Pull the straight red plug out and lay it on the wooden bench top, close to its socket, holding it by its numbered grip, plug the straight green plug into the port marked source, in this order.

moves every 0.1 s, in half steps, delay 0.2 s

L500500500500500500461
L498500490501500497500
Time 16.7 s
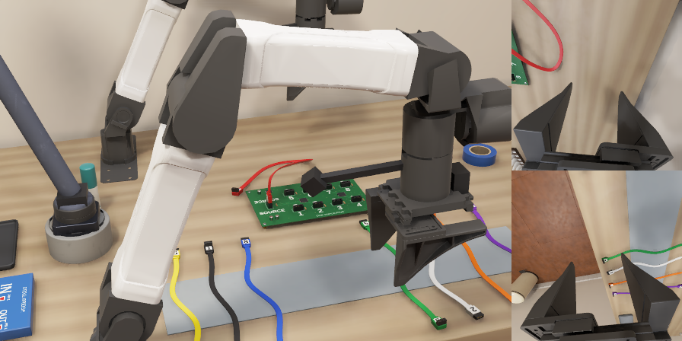C529 R537630422500600500483500599075 L512632569500600500483500599075

L494502476501500493500
L487504451503498483500
L478506422506498473500
L474506398507496468500
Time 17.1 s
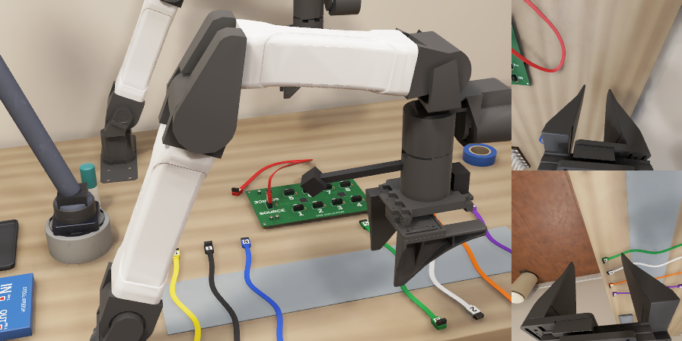C529 R537630422500600500483500599075 L511632564505600501483500598036

L471508388508496464500
L471508383509496463500
L469510382509496461500
L469508382509496461500
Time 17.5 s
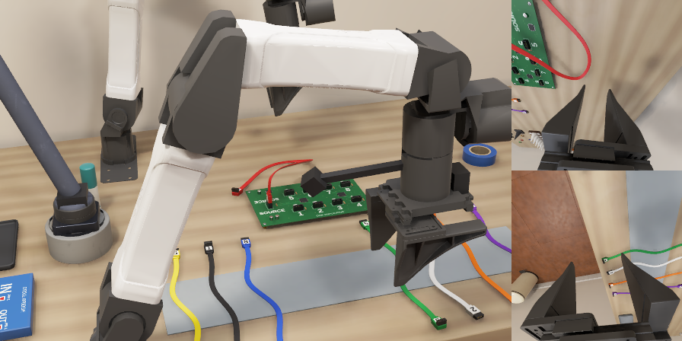C529 R537630422500600500483500599075 L506633544527596505481500598036

L469508387509498461500
L470508386509498463500
L469508387509496463500
L474512393509496463500
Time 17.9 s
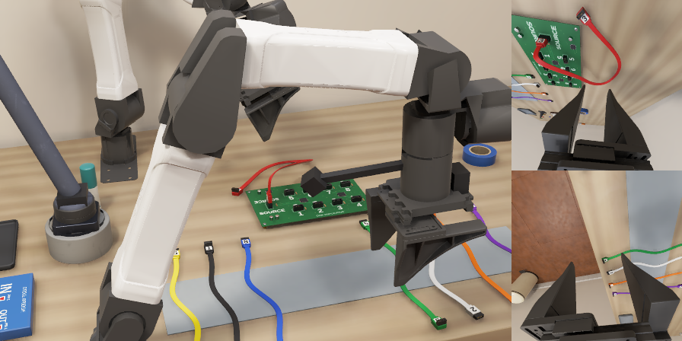C529 R537630422500600500483500599075 L500635522550586511479500598036

L479518406508498465500
L493530431506498475500
L507542457504500485500
L516546482501500493500
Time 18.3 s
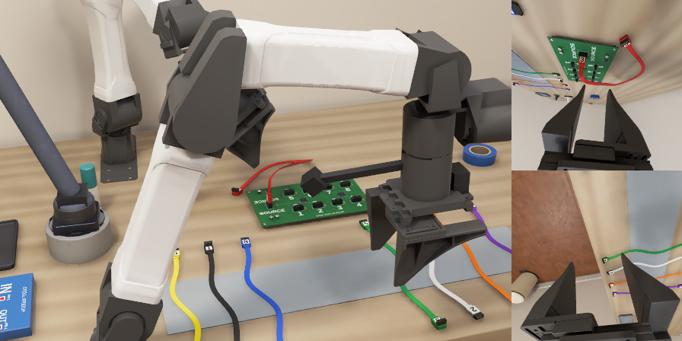C529 R537630422500600500483500599075 L496638505566573516477500597036

L515538495
L512524501
hold
hold
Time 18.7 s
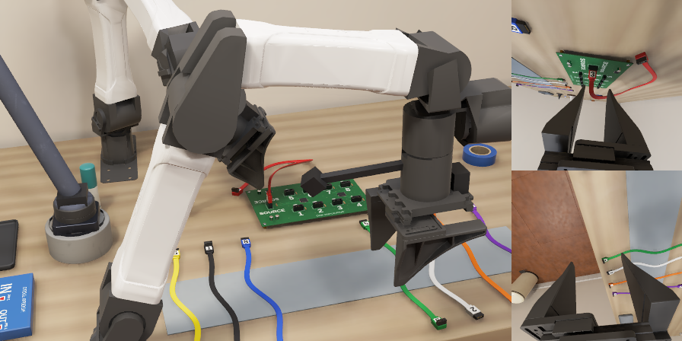C529 R537630422500600500483500599075 L498645503569571516477500597036

hold
L500506496497500499494
L501512493495498498500
L503518492493496499500
L507520490493496499500
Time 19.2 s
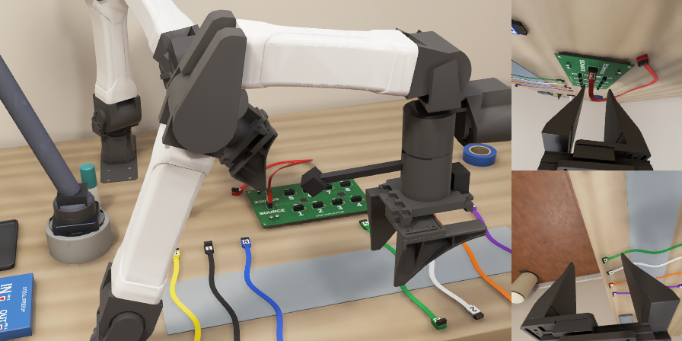C529 R537630422500600500483500599075 L498646502569571516477501597032

L510522493493498499500
L514522498
L513518501
L511512500
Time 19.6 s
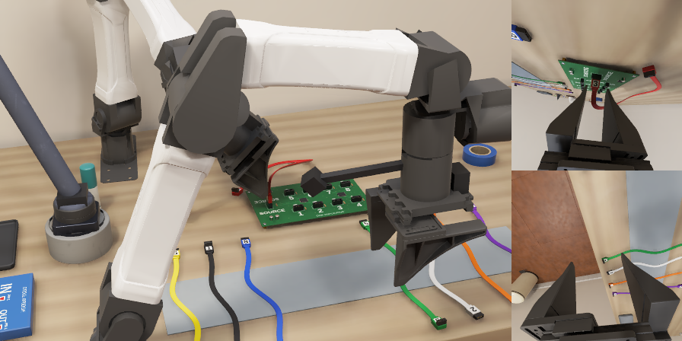C529 R537630422500600500483500599075 L500649501569571515475505597030

hold
L503504501
hold
hold
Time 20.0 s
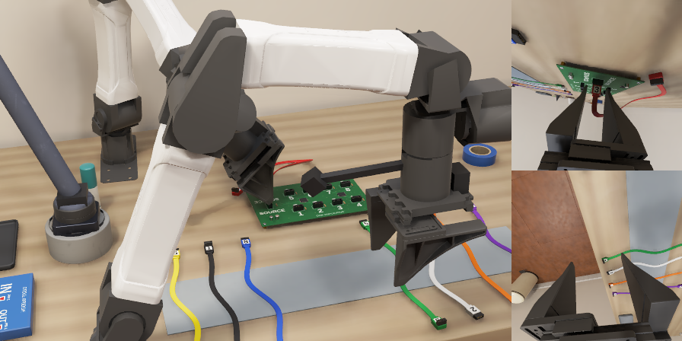C529 R537630422500600500483500599075 L502652501569571514474506596030

L499502498500500500470
hold
hold
hold
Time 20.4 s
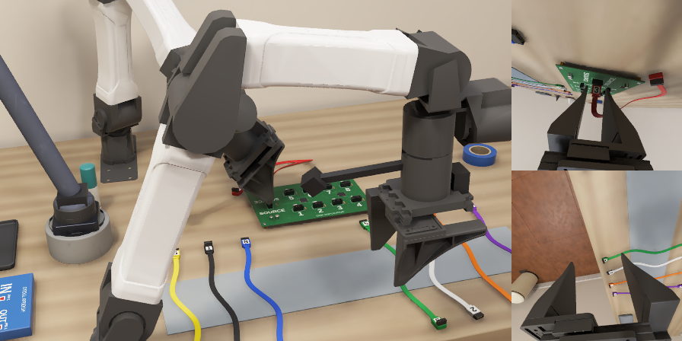C529 R537630422500600500483500599075 L502652501569571514474506596013

hold
L501496502
L501492502
L500482500
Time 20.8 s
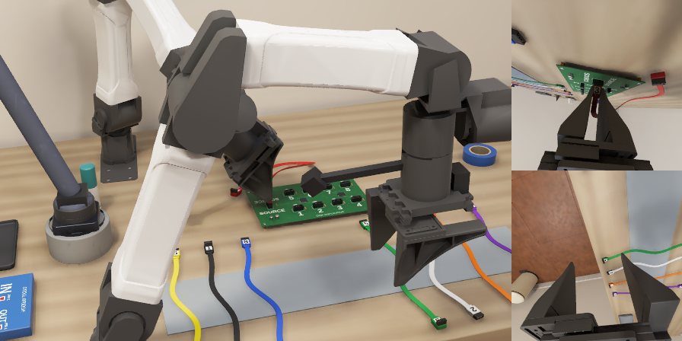C529 R537630422500600500483500599075 L502652501569571514474506596013

L502472504
L500468504
L500472504
hold
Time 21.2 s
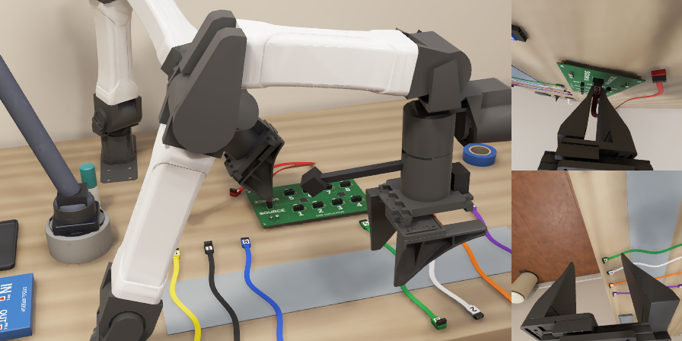C529 R537630422500600500483500599075 L502649501569571513474507596013

hold
hold
hold
hold
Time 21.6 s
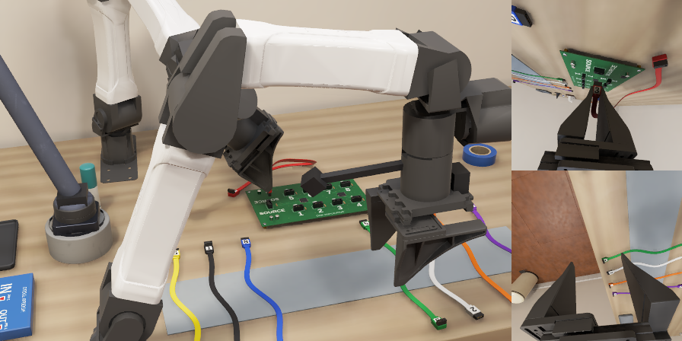C529 R537630422500600500483500599075 L502647501569571514474506596013

hold
L499496503499498503500
L495498502495494509500
L488500503490490518500
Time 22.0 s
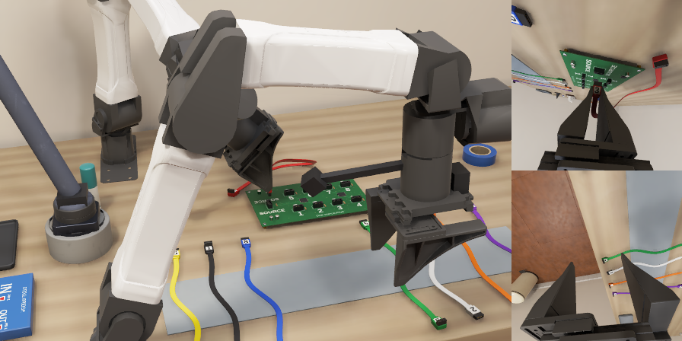C529 R537630422500600500483500599075 L502647501569571514474506596013

L483500506487486524500
L478502505482482528500
L474502505481480531500
L474502505482480532500
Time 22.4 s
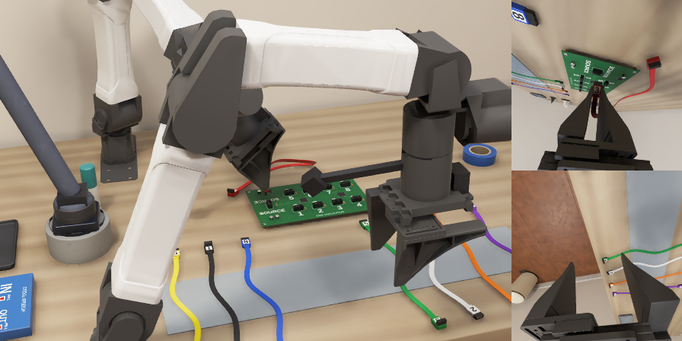C529 R537630422500600500483500599075 L499646502559579513467509594013

L476502506482480532500
L476502506482480532500
L476502506479480531500
L476500506479480531500
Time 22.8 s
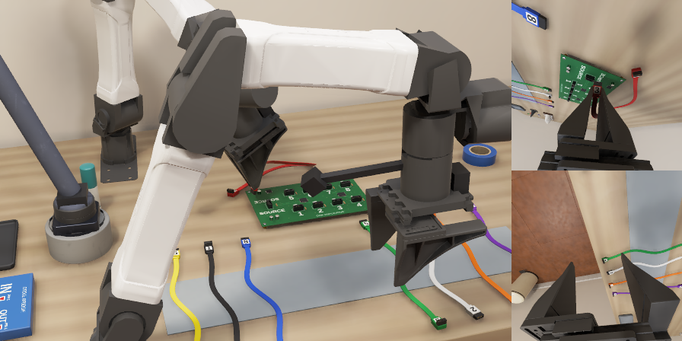C529 R537630422500600500483500599075 L495647503540591509453512587013

L476500504479480531500
L476502504482480532500
L476506506482480532500
L476510506482480532500
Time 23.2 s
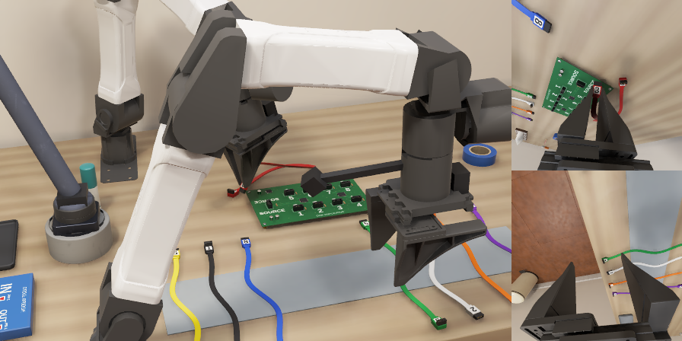C529 R537630422500600500483500599075 L491647504520598501440512579013

L476514504479480531500
L476516504481480531500
L478516505482482528500
L482512504487486524500
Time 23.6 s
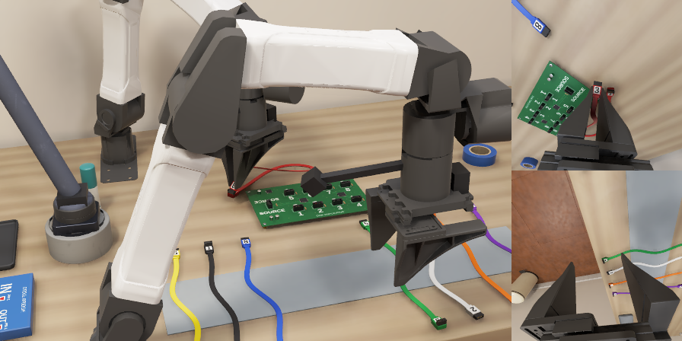C529 R537630422500600500483500599075 L487649505503600491430508571013

L487508501490490518500
L494504501
hold
hold
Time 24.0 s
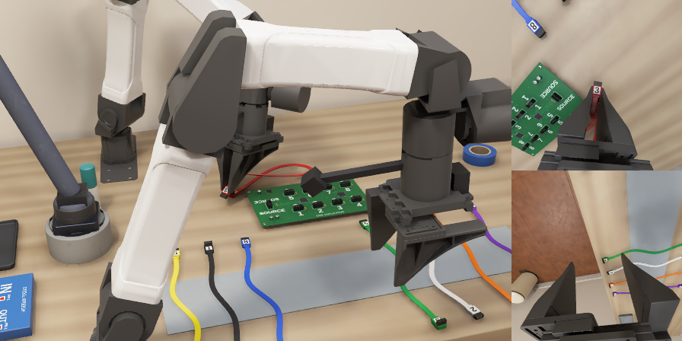C529 R537630422500600500483500599075 L484651506488598481422503563013

hold
L497508499500498500500
L497514497500496500500
L498520496
L499522494500496500500
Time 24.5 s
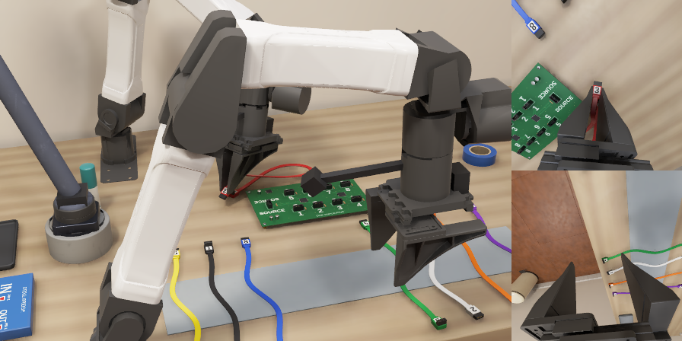C529 R537630422500600500483500599075 L483652506488597481422502563013

L500520496
L501514497
hold
hold
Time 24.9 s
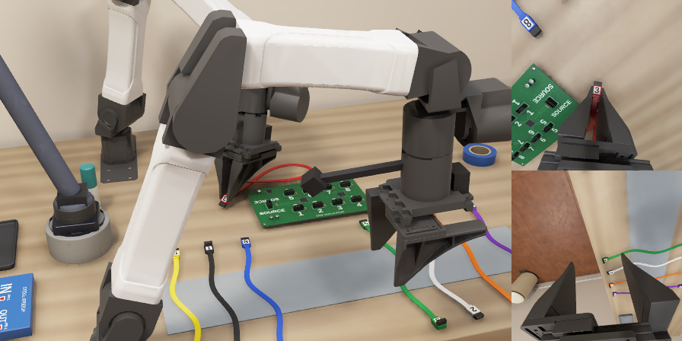C529 R537630422500600500483500599075 L483656505488597481421503561013

hold
L500500500
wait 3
L500500500500500500513
hold
hold
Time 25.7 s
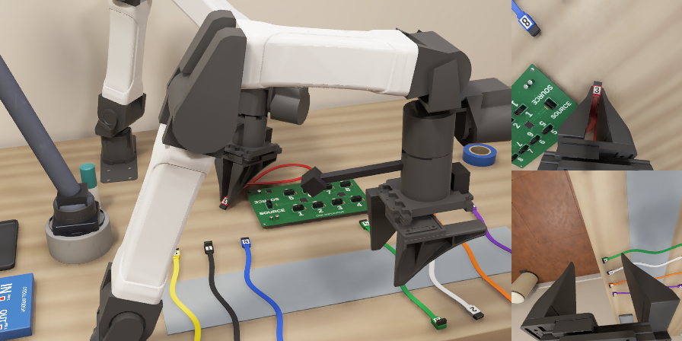C529 R537630422500600500483500599075 L483656505488597481421503561017

hold
L500498500502500499500
L500490500504500498500
L500476500507500497500
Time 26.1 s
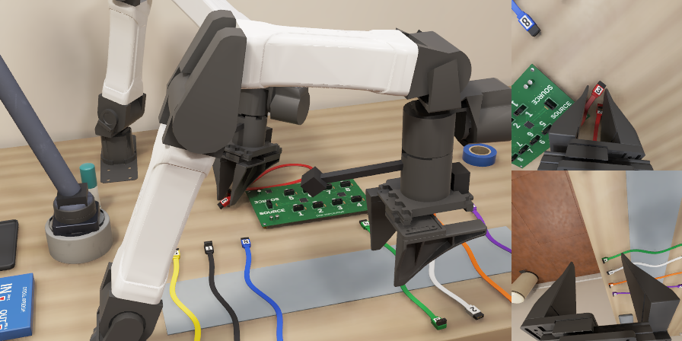C529 R537630422500600500483500599075 L483656505488598481421502561026

L500460500512500492500
L501454502516498491500
L501460502514498492500
L501472502510500493500
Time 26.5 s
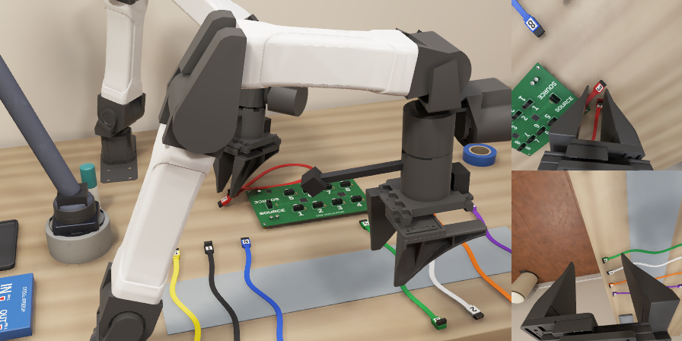C529 R537630422500600500483500599075 L483650505492599488421502561026

hold
L500494500
hold
hold
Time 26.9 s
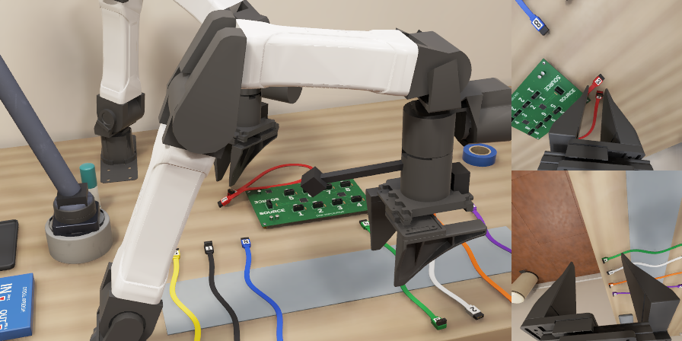C529 R537630422500600500483500599075 L483646505495600492421501561026

R501504508503504501467 L505496511
R502508519505512502500 L510490526502500499500
R504514533508522503500 L517482547504500498500
R504520549511530506500 L526476567
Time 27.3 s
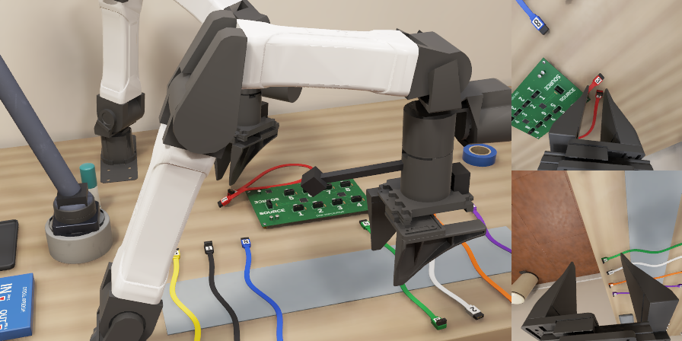C529 R537631423499600502486498599051 L484646507495600492421501561026

R505524559514534507500 L528472582504500498500
R507524563515536509500 L530470590505500498500
R507524565515538509500 L528470591
R507522563516538510500 L526472582504500498500
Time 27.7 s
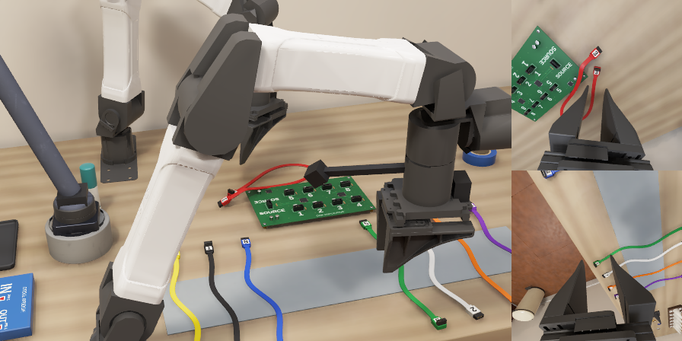C529 R538634432497600509504491600042 L489642519496600494421501561026

R507520563514538511500 L517478562
R507518563513538514500 L512484545502500499500
R507518563514538516500 L504492524
R506516561514536516500
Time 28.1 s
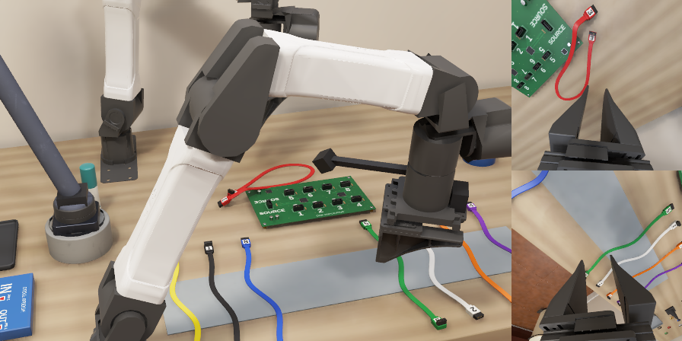C529 R540638445493598521532483593042 L493637534498600496421500561026

R506516561512536517500
R504516562513536518500
R505514559511536519500
R504514557512536521500
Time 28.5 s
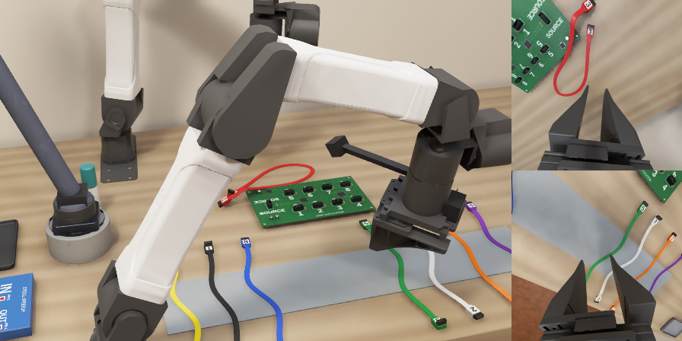C529 R541641456489594531555480581042 L494636535498600496421500561026

R505512555510536522500
R502512554508534523500
R502512552509534525500
R503512551509534525500
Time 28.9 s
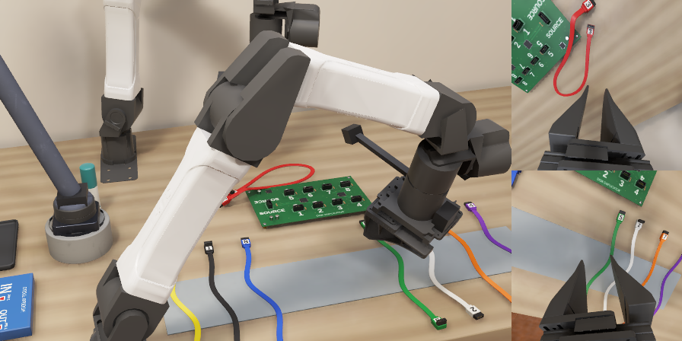C529 R541643465485591539572483567042 L494636535498600496421500561026

R503514551509534525500
R502514552508534523500
R502520552509534520500
R503524551509534516500
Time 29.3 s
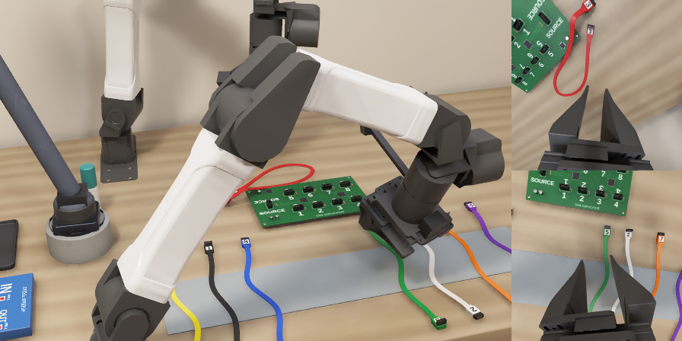C529 R542645475480586548587492549042 L494636535498600496421500561026

R503520540508528512500
R504512529506520508500
R503506516
hold
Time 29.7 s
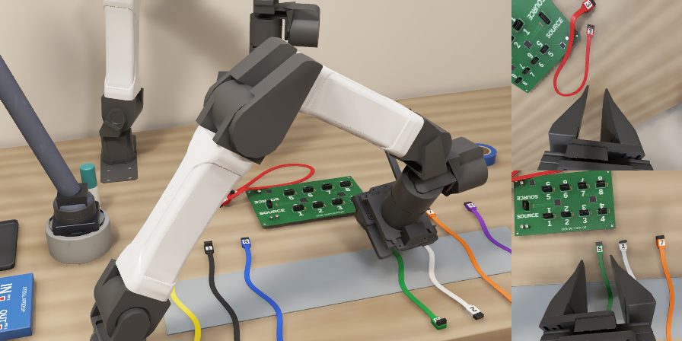C529 R543649484483581556596500530042 L494636535498600496421500561026

hold
hold
R499504507500502504486
R498512514501502506500
R498522521501502508500
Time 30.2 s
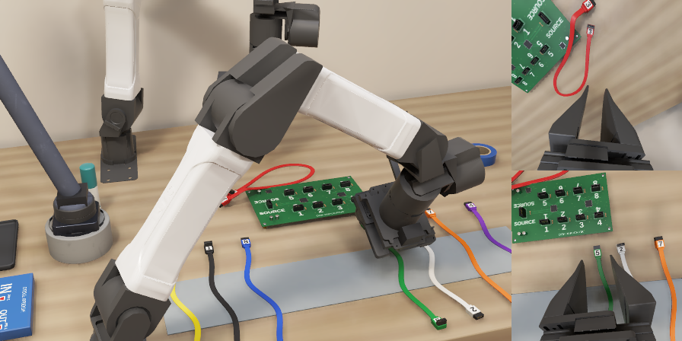C529 R543650485483580557596500528038 L494636535498600496421500561026

R499528522502502510500
R497530519501502508500
R497528512501502506500
R499522507
